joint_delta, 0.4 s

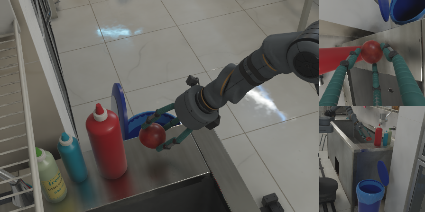R joints -53 112 40 105 91 20 86, 505 -299 1005, 55 -34 -77, -78 -54 -32, 71. Torso joints 829. Base. Camera 679 365 1845, -18 -66 -73, -95 32 -5

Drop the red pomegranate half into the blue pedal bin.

R490509501497508500494480
